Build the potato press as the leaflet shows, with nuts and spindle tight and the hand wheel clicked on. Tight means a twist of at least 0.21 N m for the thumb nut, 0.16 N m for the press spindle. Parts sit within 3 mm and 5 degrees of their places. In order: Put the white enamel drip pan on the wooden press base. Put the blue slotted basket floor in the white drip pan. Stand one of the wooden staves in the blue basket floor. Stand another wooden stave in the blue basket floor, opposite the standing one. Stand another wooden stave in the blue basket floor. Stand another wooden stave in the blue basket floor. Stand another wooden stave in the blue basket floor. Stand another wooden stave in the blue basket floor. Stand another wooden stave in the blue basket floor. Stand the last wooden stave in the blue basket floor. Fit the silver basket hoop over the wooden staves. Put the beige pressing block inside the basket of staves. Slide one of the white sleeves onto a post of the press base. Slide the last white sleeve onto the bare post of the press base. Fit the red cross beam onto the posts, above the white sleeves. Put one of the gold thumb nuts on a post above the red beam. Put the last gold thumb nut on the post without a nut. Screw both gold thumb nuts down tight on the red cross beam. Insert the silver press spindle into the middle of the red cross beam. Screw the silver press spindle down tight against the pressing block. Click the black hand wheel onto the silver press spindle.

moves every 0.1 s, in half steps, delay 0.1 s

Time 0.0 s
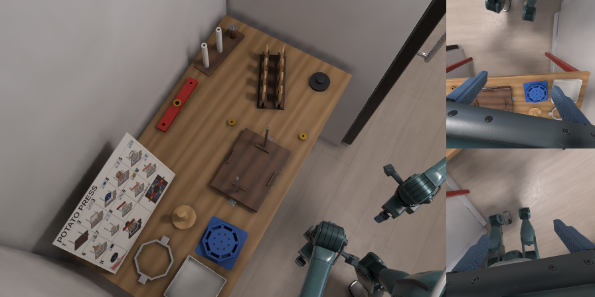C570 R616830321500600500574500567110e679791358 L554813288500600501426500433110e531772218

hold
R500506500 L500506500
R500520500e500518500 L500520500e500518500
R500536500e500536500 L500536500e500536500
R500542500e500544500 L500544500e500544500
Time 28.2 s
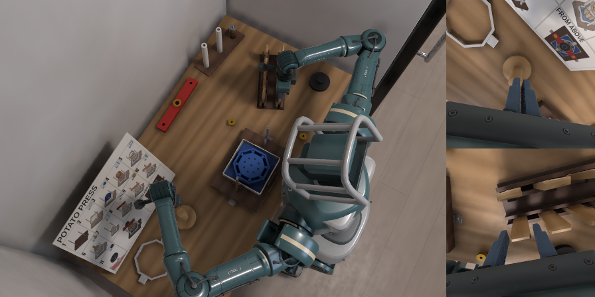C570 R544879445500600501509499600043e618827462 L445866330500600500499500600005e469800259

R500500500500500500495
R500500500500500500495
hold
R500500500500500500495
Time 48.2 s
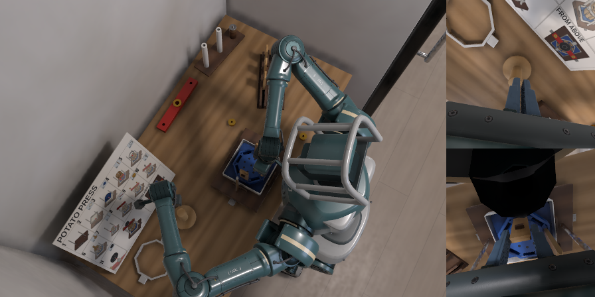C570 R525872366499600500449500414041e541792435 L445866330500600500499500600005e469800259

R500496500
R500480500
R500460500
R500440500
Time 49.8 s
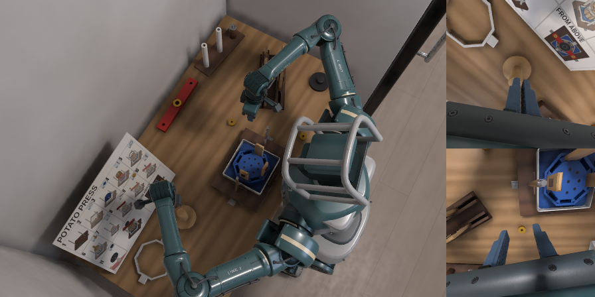C570 R516856415500600500465499407042e576804461 L445866330500600500499500600005e469800259

R523518615500490500500
R524516613502488500500
R524516613502488500500
R523516615502488500500
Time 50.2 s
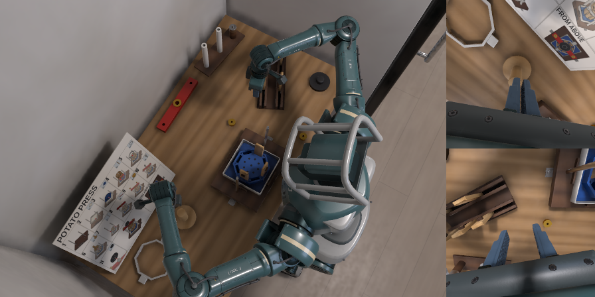C570 R521860440500600499473499404042e593812465 L445865330500600500499500600005e469800259

R525518615502488500500
R523516615502488500500e535514498
R523516615500488500500e525510498
R522516612500488500500e513508499
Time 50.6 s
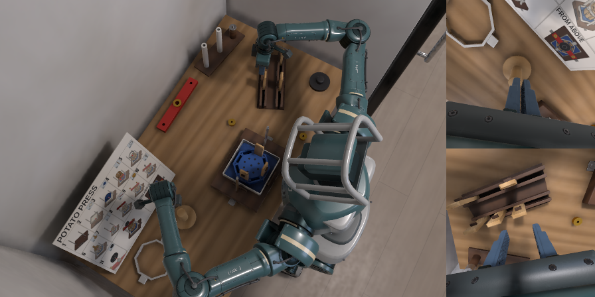C570 R527864466500600500481500402042e602817465 L445865330500600500499500600005e469800259

R521518608502488500500e502504500
R515524584502490500500
R510528554502494500500
R504518526
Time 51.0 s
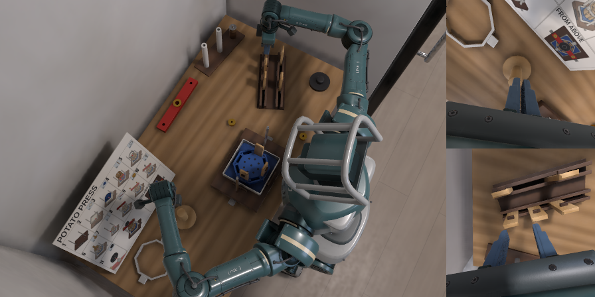C570 R532868489500600499490499401042e604819465 L445865330500600500499500600005e469800259

hold
R498500500
hold
hold
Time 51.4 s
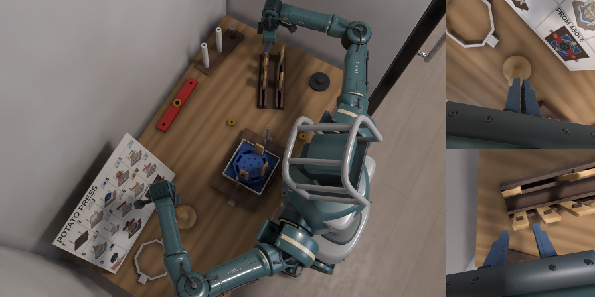C570 R533870492500600500491500400042e603819465 L445865330500600500499500600005e469800259

hold
R500510500
R500522500502500499500
R500528500
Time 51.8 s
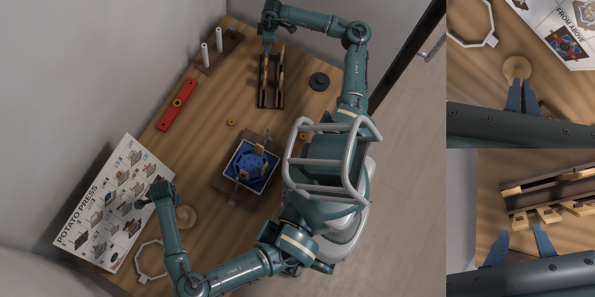C570 R533872492501600500491500400042e603819465 L445865330500600500499500600005e469800259

R500528500
R500530500
R500528500
R500518500
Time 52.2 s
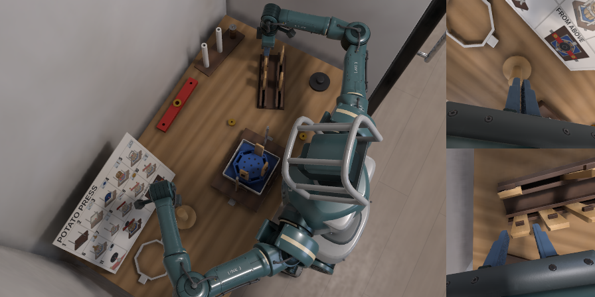C570 R533878492501600501491501400042e603821466 L445865330500600500499500600005e469800259

R500504500500500500495
hold
R500500500500500500495
R500500500500500500495
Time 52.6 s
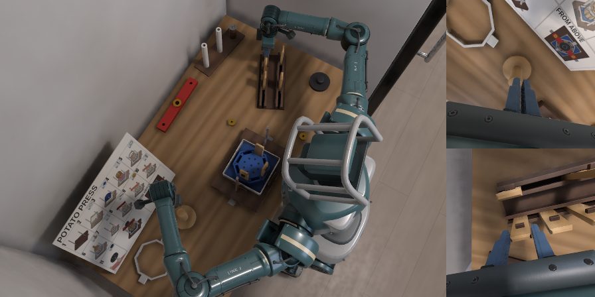C570 R533880492501600501491501400036e603822466 L445865330500600500499500600005e469800259

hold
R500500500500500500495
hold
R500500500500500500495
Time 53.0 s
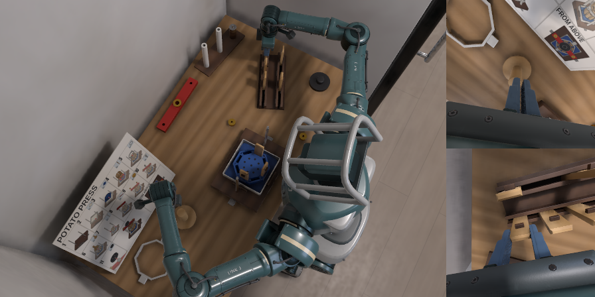C570 R533880492501600501491501400031e603822466 L445865330500600500499500600005e469800259

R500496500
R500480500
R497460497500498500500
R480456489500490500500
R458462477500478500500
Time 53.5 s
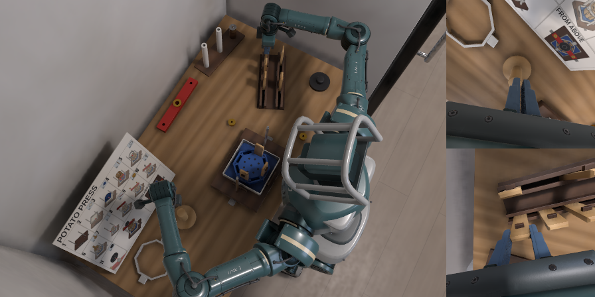C570 R533875492501600501491501400031e603821466 L445865330500600500499500600005e469800259

R429474460500462500500
R406486446500450500500
R398492436500442500500e415480496
R402494429500438502500e418478490
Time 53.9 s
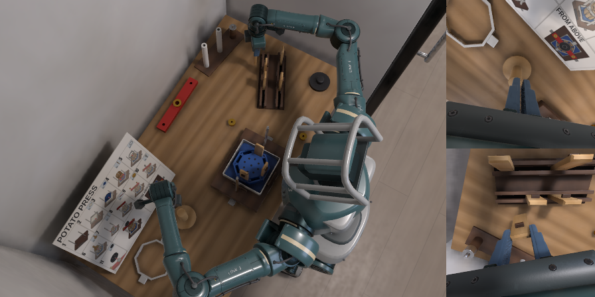C570 R518869484501600501518501402031e591817466 L445865330500600500499500600005e469800259

R420492417500432502500e429486489
R437490402500426502500
R463490392500422502500
R485490385500422500500
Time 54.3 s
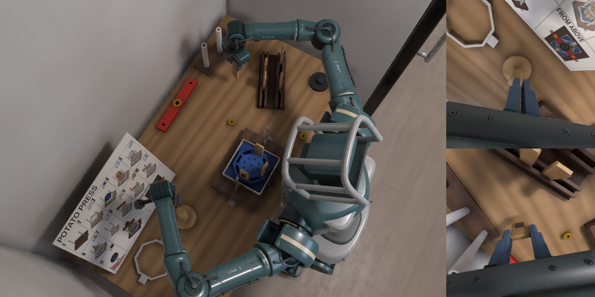C570 R500868465500600501565501424031e575814464 L445865330500600500499500600005e469800259

R500490381500424500500
R507490380500424500500
R511490381500424500500e474488489
R511490379498424500500e465486485
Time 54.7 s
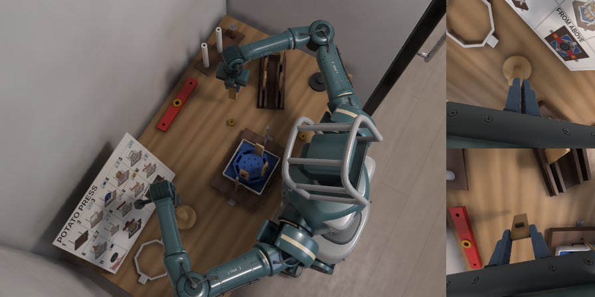C570 R498865439500600501596501473031e570813462 L445865330500600500499500600005e469800259

R509490379498424500500e457486481
R508492383500424500500e447488475
R508492383500424500500e440488469
R508492383498426500500e435488462
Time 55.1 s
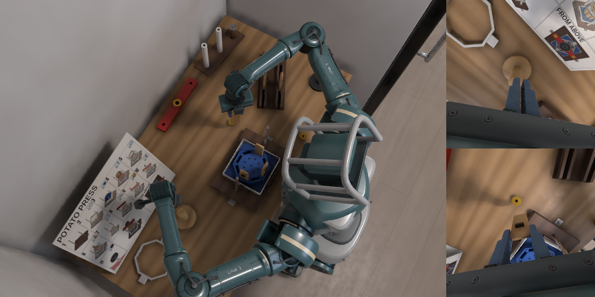C570 R500863412499600501595500532031e560809458 L445866330500600500499500600005e469800259

R508492385498426500500
R507492395500432500500
R507504419500450500500
R505516448500468500500
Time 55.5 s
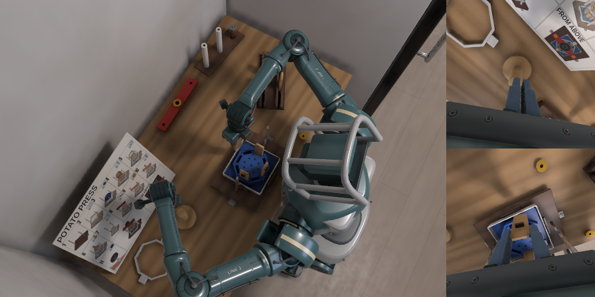C570 R502861387500600500563500577031e546807448 L445866330500600500499500600005e469800259

R502514476498484500500
hold
hold
hold
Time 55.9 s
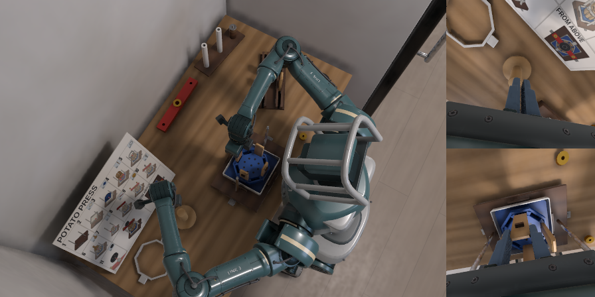C570 R502864380500600500551500586031e541808445 L445865330500600500499500600005e469800259

R498510500
R500520500502502499500
R500524500
R500524500
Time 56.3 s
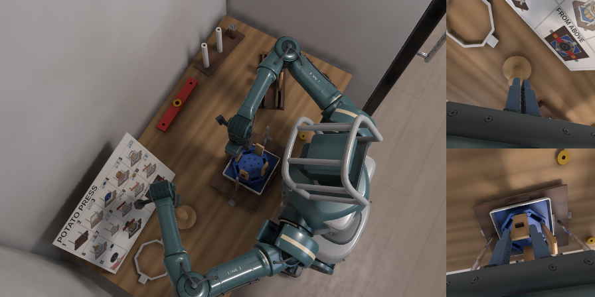C570 R502866380500600500551499586031e541809444 L445865330500600500499500600005e469800259

R500524500
R500522500
R500514500
hold
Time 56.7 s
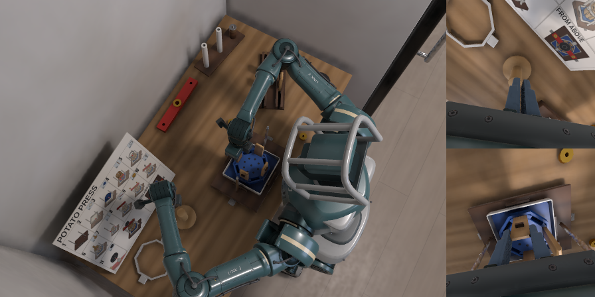C570 R502871380501600501551499586031e540812445 L445865330500600500499500600005e469800259

hold
R500504500500500500511
hold
hold
